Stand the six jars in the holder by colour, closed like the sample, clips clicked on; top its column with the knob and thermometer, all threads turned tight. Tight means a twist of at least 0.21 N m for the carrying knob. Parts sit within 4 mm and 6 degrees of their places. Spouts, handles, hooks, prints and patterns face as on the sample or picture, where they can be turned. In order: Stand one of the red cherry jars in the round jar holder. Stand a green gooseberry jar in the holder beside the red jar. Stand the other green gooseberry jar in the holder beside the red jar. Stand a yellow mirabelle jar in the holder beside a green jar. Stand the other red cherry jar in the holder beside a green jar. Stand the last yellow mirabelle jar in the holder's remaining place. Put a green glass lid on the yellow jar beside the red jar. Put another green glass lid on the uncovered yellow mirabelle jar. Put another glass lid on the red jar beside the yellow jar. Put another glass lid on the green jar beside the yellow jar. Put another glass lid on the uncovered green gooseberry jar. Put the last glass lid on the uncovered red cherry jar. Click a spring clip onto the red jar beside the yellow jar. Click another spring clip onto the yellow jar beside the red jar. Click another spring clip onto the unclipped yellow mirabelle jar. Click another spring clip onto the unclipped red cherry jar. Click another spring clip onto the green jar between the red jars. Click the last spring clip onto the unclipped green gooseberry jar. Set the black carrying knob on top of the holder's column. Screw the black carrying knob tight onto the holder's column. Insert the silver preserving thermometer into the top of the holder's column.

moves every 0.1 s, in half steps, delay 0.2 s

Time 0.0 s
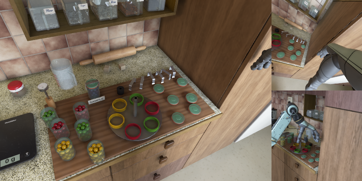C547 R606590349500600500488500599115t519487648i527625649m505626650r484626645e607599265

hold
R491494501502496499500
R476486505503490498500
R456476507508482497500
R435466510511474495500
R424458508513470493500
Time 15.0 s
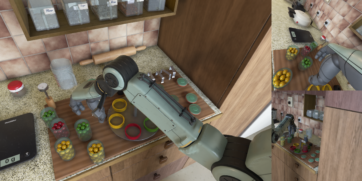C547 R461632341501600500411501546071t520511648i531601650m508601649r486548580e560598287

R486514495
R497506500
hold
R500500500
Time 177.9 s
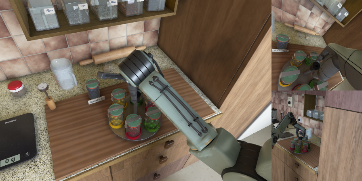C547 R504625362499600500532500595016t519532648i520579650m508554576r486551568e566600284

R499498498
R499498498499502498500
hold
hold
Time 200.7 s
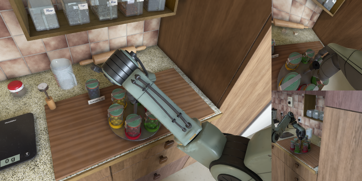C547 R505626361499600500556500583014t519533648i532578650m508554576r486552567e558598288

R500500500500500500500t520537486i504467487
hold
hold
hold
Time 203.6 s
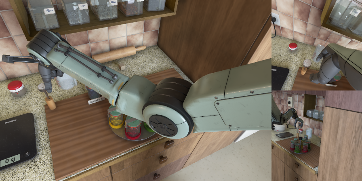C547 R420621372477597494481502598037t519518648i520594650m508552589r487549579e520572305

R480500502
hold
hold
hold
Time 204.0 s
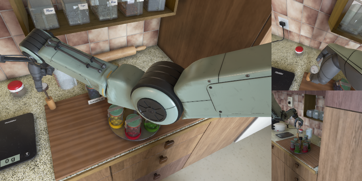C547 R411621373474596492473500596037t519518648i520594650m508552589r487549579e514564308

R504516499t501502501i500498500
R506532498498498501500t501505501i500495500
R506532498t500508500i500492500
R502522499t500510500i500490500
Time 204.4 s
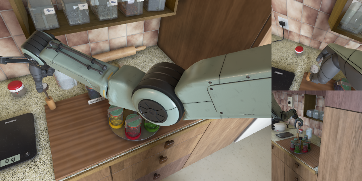C547 R412623373474596493473500596035t519519649i520593650m508552589r487549579e514565308

R502512499t500511500i501489500
Rt500511500i501494500
Rt500500499i500498499
Rt500504498i501492498m500500499r500500499
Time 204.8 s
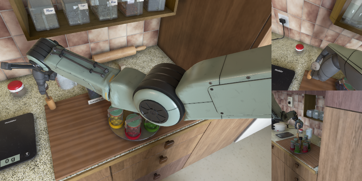C547 R412627373474596492473501596019t520529649i520583651m508552589r487549579e515565308

Rt501510497i502486497m500500496r500500496
Rt501515496i502485496
R500500500m500500496r500500496
R500496500t502516497i502485497m500500496r500500497
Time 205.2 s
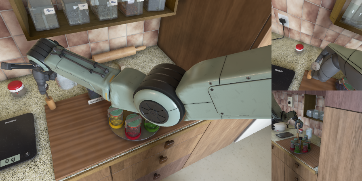C547 R412627373474596492473501596019t519529648i520581650m508552587r487549577e515565308

R500480500m500500496r500500497
R500458500m500500496r500501497
R500430500
R502408499i502485496m500500496r500501497
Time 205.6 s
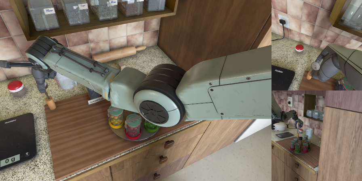C547 R412625373474596492473501596018t520530649i520581650m509552582r487549573e515565308

R506396498
R516396498m500501497r500501497
R535406497
R555420495
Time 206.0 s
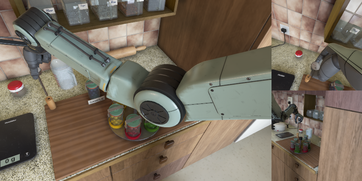C547 R413605373473596492473500596018t520530649i520581650m509553577r487550569e515566308

R576444492
R592464490
R601484489
R605496488
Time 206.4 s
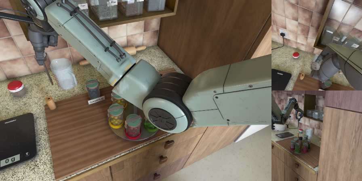C547 R427589371473596492473500596019t520530649i520581650m509553576r487551568e520570308

R608502489
R608504489
R606504490
R608504489
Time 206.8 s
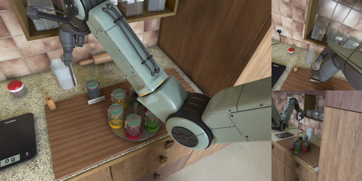C547 R449588368473596492473500596019t520530649i520581650m509553576r487551568e534582305

R607502487
R608502489
R608504489
R606504490
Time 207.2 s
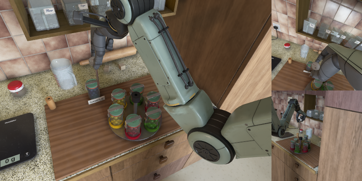C547 R473588366473596492473500596019t520530649i520581650m509553576r487551568e548591301

R601504489
R593502489
R573502492
R548502495
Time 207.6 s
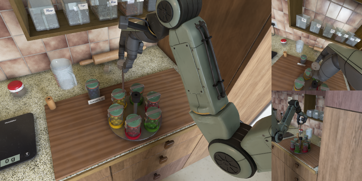C547 R495589363473596492473500596019t520530649i520581650m509553576r487551568e561596296

R524502500
R510502500
hold
hold
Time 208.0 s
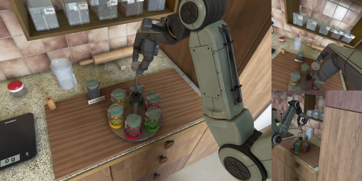C547 R504589362473596492472500596019t520530649i520581650m509553576r487551568e567598293

hold
R500508500
R500516500503500500500
R500518500
R500516500
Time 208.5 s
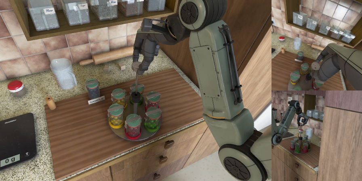C547 R504590362474596492472501596019t520530649i520581650m509553576r487551568e567599292

R500510500
R500504500
hold
hold
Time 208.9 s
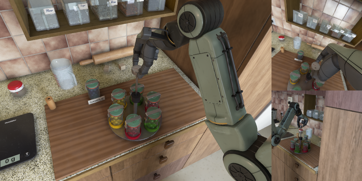C547 R504593362473596493472500596019t520530649i520581650m509553576r487551568e569599290

R500516500
R500536500
R502554499
R502564499
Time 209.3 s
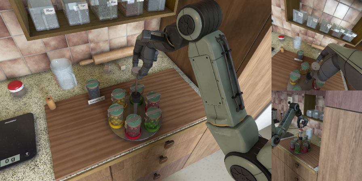C547 R504596362474596493472500596019t520530649i520581650m509553576r487551568e570600289

R500568500
R500568500
R500566500
R500560500
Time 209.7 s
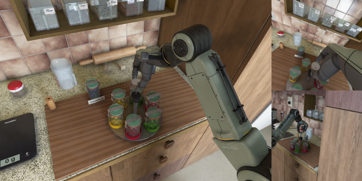C547 R504610362474596493472500596019t520530649i520581650m509553576r487551568e575601282

R500544500
R502528499
R500512500
hold
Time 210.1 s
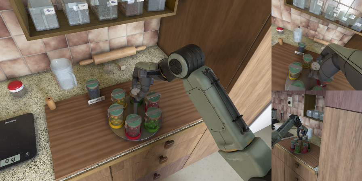C547 R504621362473596493472500596019t520530649i520581650m509553576r487551568e580602276

hold
Rt501507498i501492498
R500500500t500499500i500499500
Ri500501500
hold
Rt500499500i500501500
R500496500i500501500
R500484500t500495500i499505500m500500501r500500501
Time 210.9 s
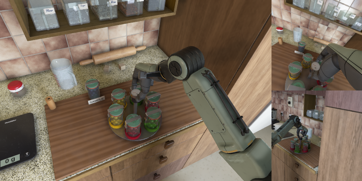C547 R504622362473596493472499596022t520527649i520583650m509553576r487551568e580602276

R502468499t500493500i500508500m500499506r500498506
R507450490t500491500i500510500m500498509r500499506
R516436481t500490500i500510500m500499509r500499507
R527440468t500490500i500510500m499500507r500499506
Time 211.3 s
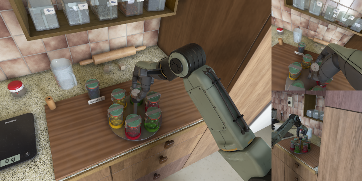C547 R504618362473596493473499596028t520523649i519588650m509553578r487550570e579602277

R533452461t500494500r500499505
R530468466
R521482478
R510492490
